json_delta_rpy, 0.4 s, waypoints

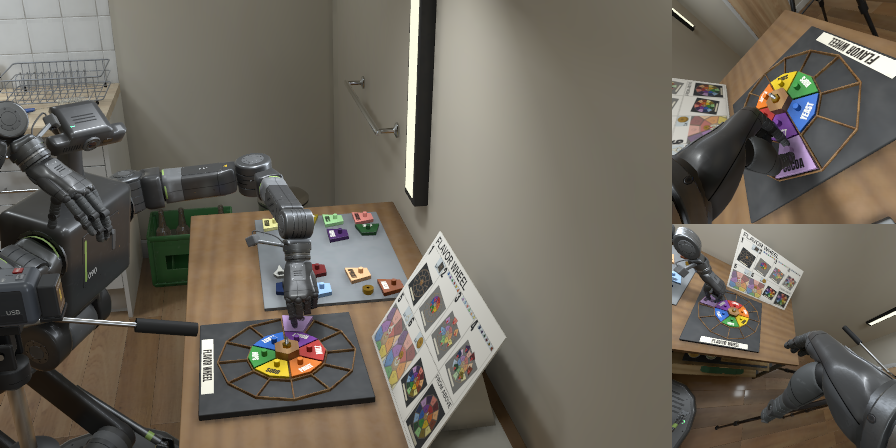R 266 -275 394, -1 1 -100, 100 0 -1, 96, tips 15 -12 123, 21 106 124, 4 106 125, -13 107 122, -28 104 102. L 566 41 46, -1 7 -100, -36 93 7, 2, tips 15 -35 125, 16 -58 125, 7 -45 63, -10 -43 56, -22 -41 51. Base. Camera 1082 -1361 997, -26 87 -43, 96 28 -1

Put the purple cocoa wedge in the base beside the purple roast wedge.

{"right": {"position": {"x": 0.3, "y": 0.8, "z": 0.0}, "thumb": {"thumb_x": -0.1, "thumb_y": 0.0, "thumb_z": 0.0}}, "left": {"position": {"x": -0.2, "y": 2.7, "z": -3.4}, "rotation": {"roll": -3.8, "pitch": -0.9, "yaw": 0.0}, "grip": 0.07, "thumb": {"thumb_x": -0.1, "thumb_y": 3.0, "thumb_z": 0.0}, "index": {"index_x": 0.1, "index_y": -4.3, "index_z": 0.0}, "middle": {"middle_x": -0.1, "middle_y": -0.1, "middle_z": 0.6}, "ring": {"ring_x": -0.5, "ring_y": 0.4, "ring_z": 0.4}, "little": {"little_x": 0.4, "little_y": 0.0, "little_z": 0.0}}, "base": {"forward": -0.1, "left": 0.0, "turn_left": 0.0}}
